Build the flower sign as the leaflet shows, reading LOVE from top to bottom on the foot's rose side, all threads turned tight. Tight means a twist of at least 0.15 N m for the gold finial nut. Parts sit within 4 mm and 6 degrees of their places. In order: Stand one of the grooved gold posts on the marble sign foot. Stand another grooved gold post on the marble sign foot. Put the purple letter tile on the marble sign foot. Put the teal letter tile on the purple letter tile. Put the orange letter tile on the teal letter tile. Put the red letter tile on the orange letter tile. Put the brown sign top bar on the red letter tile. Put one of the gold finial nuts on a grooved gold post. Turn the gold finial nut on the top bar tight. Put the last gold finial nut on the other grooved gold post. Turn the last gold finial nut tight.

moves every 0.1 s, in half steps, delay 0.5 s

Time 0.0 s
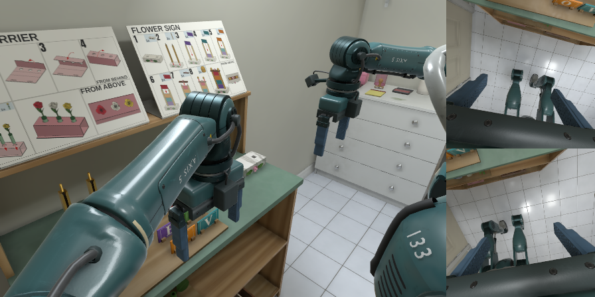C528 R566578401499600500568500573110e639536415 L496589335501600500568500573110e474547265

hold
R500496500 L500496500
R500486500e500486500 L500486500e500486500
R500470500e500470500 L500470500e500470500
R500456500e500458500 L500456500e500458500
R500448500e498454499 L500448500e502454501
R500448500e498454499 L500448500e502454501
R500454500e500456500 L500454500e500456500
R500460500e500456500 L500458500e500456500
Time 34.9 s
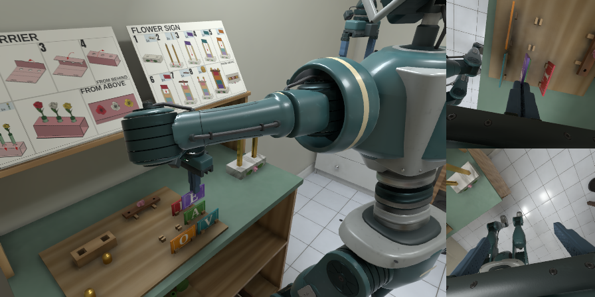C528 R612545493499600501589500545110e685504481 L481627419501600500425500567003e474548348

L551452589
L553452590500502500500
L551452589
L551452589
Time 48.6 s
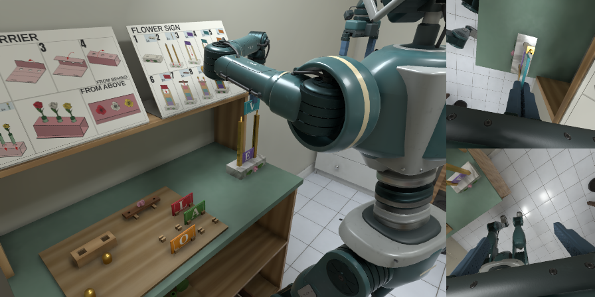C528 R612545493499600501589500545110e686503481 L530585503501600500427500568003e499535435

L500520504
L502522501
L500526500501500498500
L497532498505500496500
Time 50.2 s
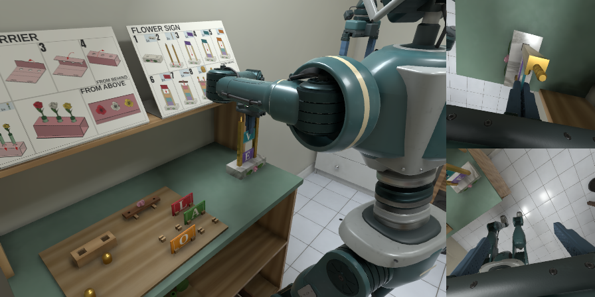C528 R612545493499600501589500545110e686503481 L528620505501600500427501568003e501552436

hold
L500502500500500500525
hold
hold
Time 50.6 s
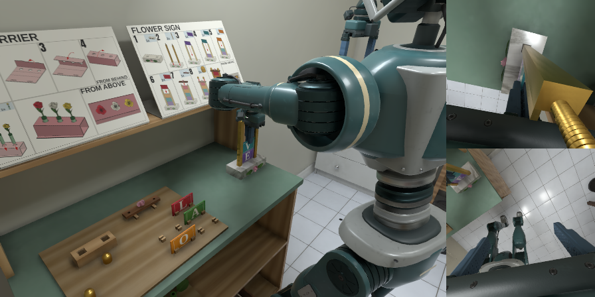C528 R612545493499600501589500545110e686503481 L528629505501600500427501568003e502557437

hold
hold
hold
L500496500
L500480500
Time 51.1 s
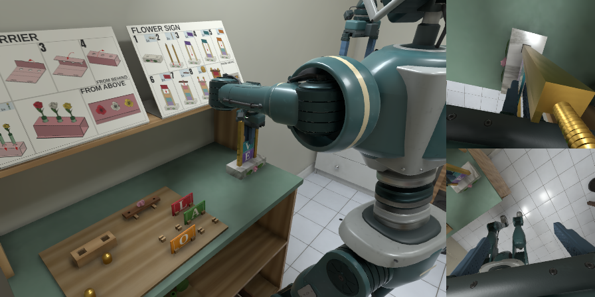C528 R612545493499600501589500545110e686504481 L528629505500600500427500568014e502557437

L500460500e493472501
L500434500
L499416502
L499406502
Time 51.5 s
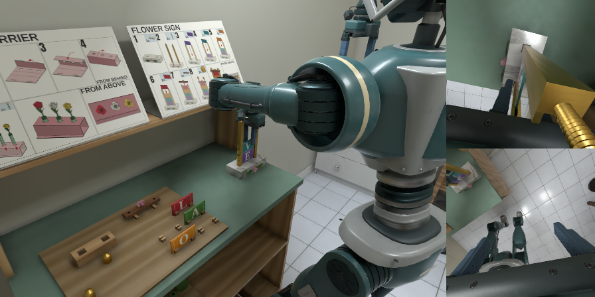C528 R612545493499600501589500545110e686503481 L528629505501600500427501568028e502557437

L500406500
L500404500
L499408495
L484430468
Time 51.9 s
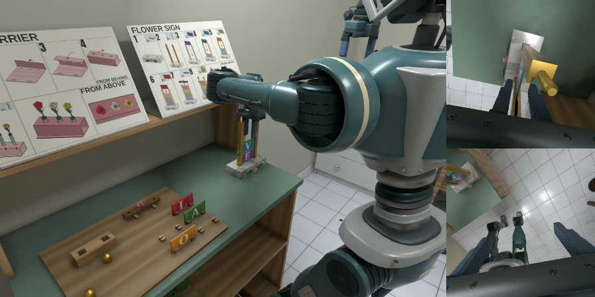C528 R612545493499600501589500545110e685504481 L528619505500600500427500568028e501552436

L469456434
L455488410
L452506399
L451524396498498499500
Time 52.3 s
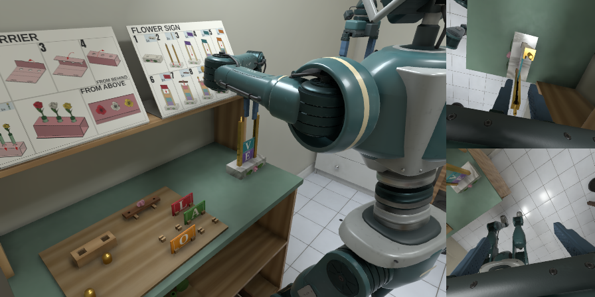C528 R612545493499600501589500545110e685504481 L528601505501600500427500568028e499542436

L450532398
L452542399
L453546400
L454550403e467516405
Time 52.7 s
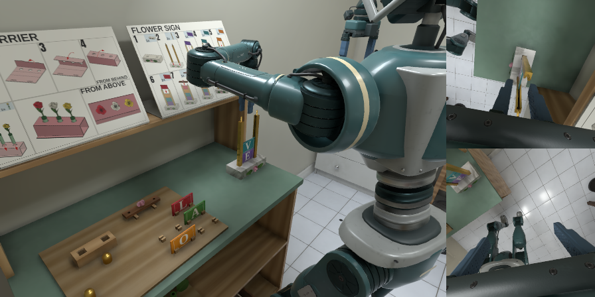C528 R612545493499600501589501545110e685504481 L521591490500600500427500568028e489537426

L455554405
L453554404
L454554403
L455554405
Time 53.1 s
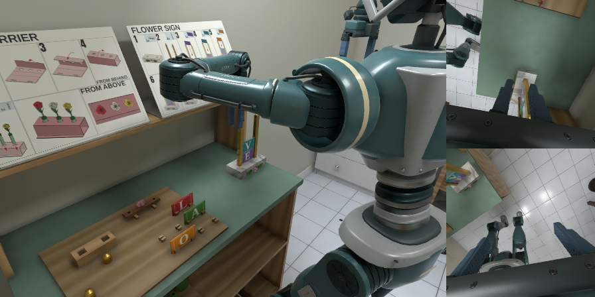C528 R612545493499600501589501545110e686504481 L512597472501600500426500568028e476540406

L455554405
L455552405
L455554405
L455554405
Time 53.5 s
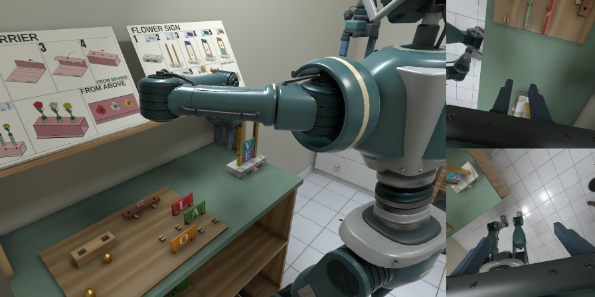C528 R612545493499600501589501545110e686504481 L502609450501600500426500568028e470544385

L455554405
L456552404
L455552405499498502500
L456550411
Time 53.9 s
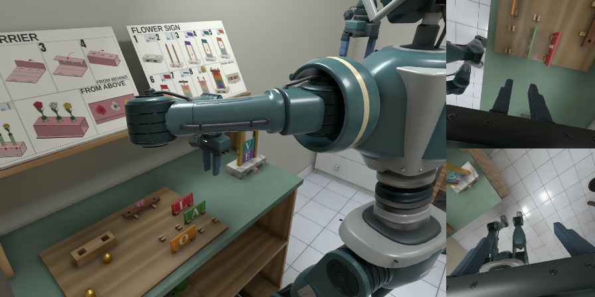C528 R612545493499600501589501545110e686504481 L493619432501600500426501567028e470547363

L461548418e528492451
L474542444e515498474
L487536470e503502495
L494520490e497500505
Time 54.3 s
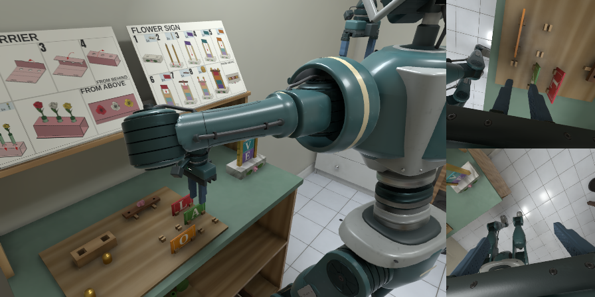C528 R612545493499600501589501545110e686504481 L483631410501600500426501567028e475547344

Le497500505
hold
hold
L501512503
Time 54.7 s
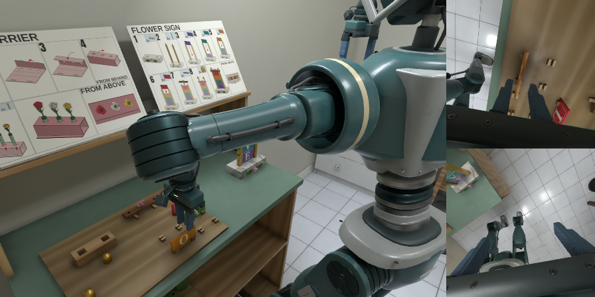C528 R612545493499600501589500545110e685504481 L476641396500600500425500567028e481545334

L501522503
L501526503
L501522503
L502514501
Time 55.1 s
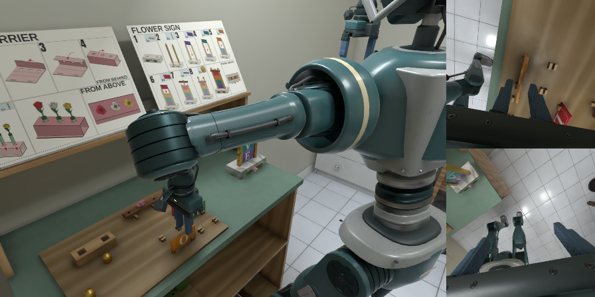C528 R612545493499600501589500545110e685504481 L475643395500600500425500567028e480545334

hold
hold
L500498500500500500472
hold
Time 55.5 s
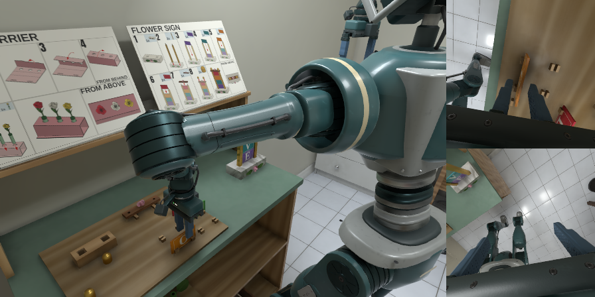C528 R612545493499600501589500545110e685504481 L476647396500600500425500567028e479546336

hold
hold
hold
hold
hold
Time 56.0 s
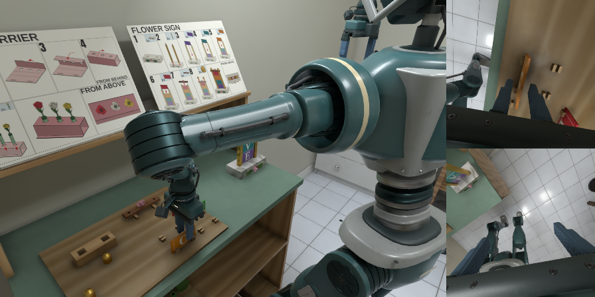C528 R612545493499600501589500545110e685504481 L476648396500600500425500567027e478546338

hold
L498484499
L501464503
L510446522
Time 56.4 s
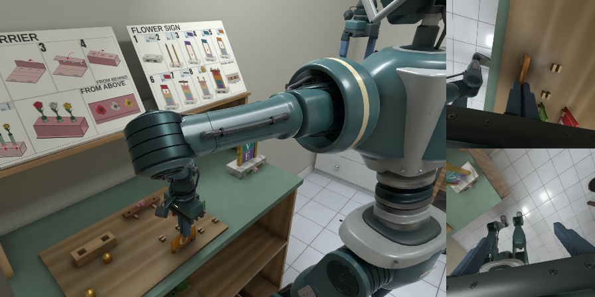C528 R612545493499600501589500545110e685504481 L476648396500600500425500567003e478546338

L523436548
L534438570
L542446584
L544454589
L545454590e466508580
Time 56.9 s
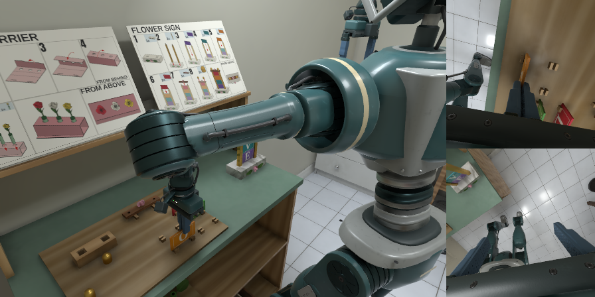C528 R612545493499600501589500545110e685504481 L476643396500600500425500567003e479545336

L545452590e470502589
L545452590e474496594
L545452590
L545452590
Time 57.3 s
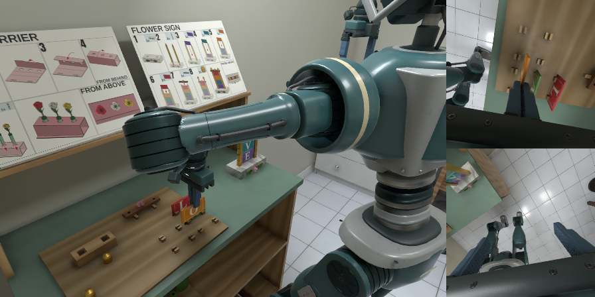C528 R612545493499600501589500545110e685504481 L483631411500600500426500567003e477546341

L545452590501502498500
L545452590
L545450590
Re500500500 L545452590e514478600
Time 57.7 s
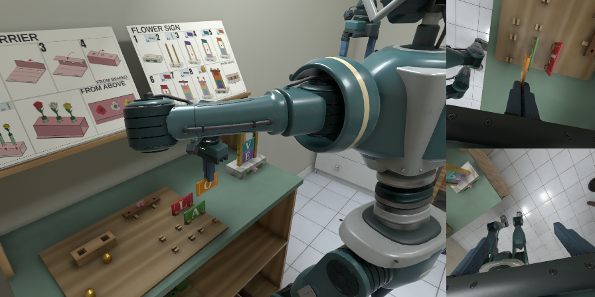C528 R612545493499600501589500545110e685504481 L493621429500600499426501567003e471547358

L545452590
L545454587
L545452587
L545452590
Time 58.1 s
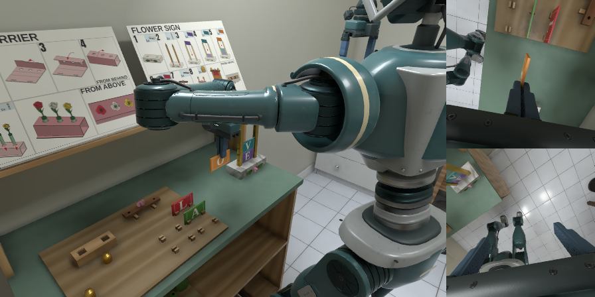C528 R612545493499600501589500545110e685504481 L502611448501600499426501568003e469546379

L545452590
L544452589
L545452587502502501500
L545452587
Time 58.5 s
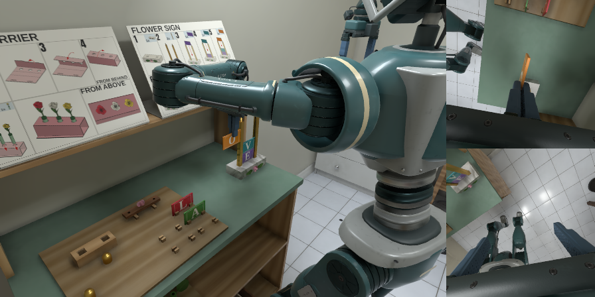C528 R612545493499600501589500545110e685504481 L512601467501600499426501568003e473542400

L542456584
L538466575
L525494549
L510516522
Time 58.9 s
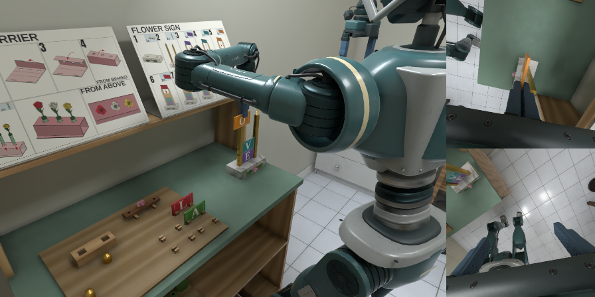C528 R612545493499600501589500545110e685504481 L521591485501600499426501568003e483538418

L500520504
hold
hold
hold
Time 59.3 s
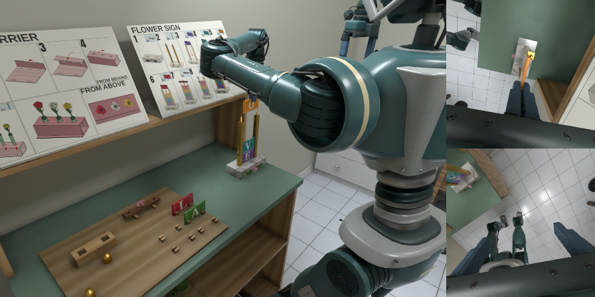C528 R612545493499600501589500545110e685504481 L529583500501600499427501568003e497534433

L499506502496500502500
L499512506493500505500
L495518509494500506500
L490520510497500505500
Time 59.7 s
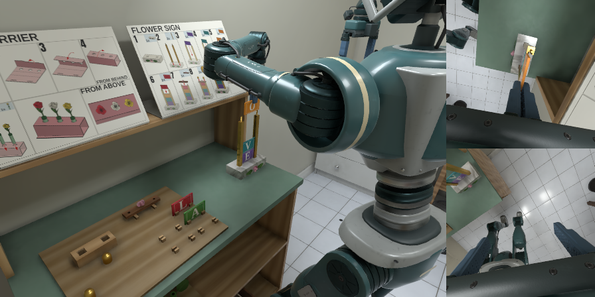C528 R612545493499600501589500545110e685504481 L530585503500600500427500568003e499535435

L492520509499500502500
L499520506
L501522503
L501526498501500498500
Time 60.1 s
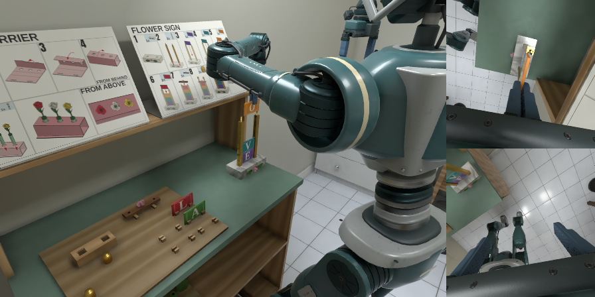C528 R612545493499600501589500545110e685504481 L530587504498600497427501568003e501535437

L498530496505500496500
L496536495508500493500
L498554496
L498572499
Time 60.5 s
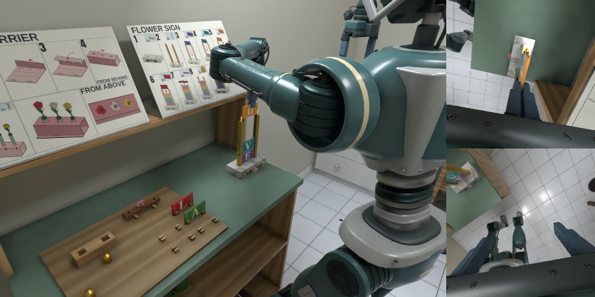C528 R612545493499600501589500545110e685504481 L529591505497600496427501568003e503537438

L500580500
L500572500
L500552500
L500534500
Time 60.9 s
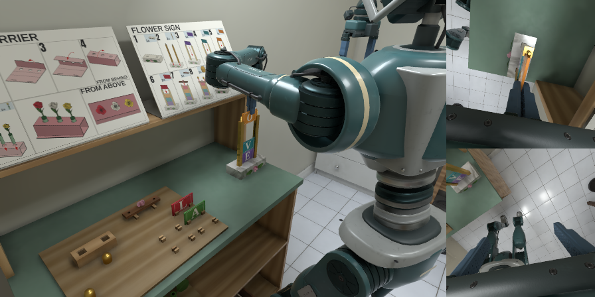C528 R612545493499600501589500545110e685504481 L528598505500600500427500568003e500541436

L500516500
hold
hold
L500502500500500500525
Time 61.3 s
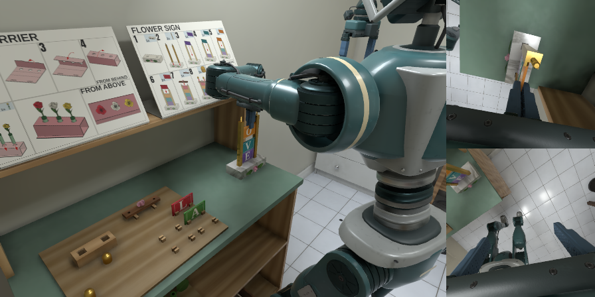C528 R612545493499600501589500545110e685504481 L528614505500600499427501568003e500548436

hold
hold
hold
hold
hold
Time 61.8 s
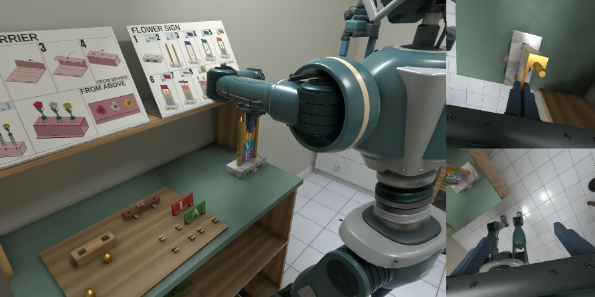C528 R612545493499600501589500545110e685504481 L528617505500600500427500568003e500551436

L500496500
L500480500
L499460502
L499436502e495462497
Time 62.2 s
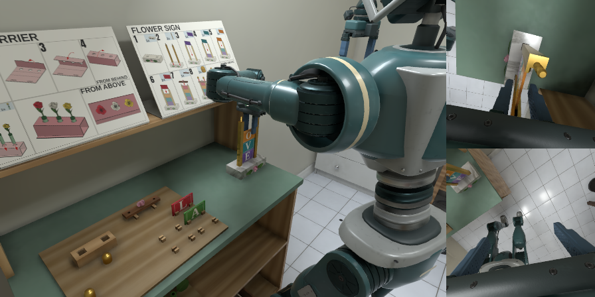C528 R612545493499600501589500545110e685504481 L528617505500600499427500568028e500551436

L500420500e497454498
L500410500e498452496
L497412494
L475440467
L450472442
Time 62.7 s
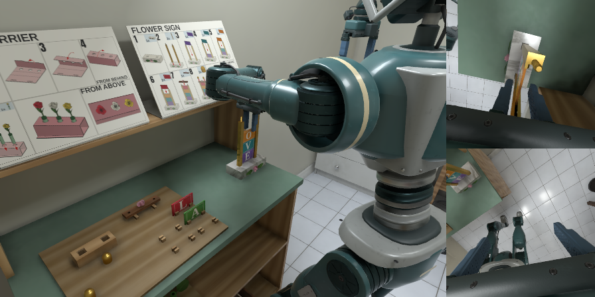C528 R612545493499600501589500545110e685504481 L528613505500600500427500568028e500549436

L433504423
L432526418
L434546419
L436554422
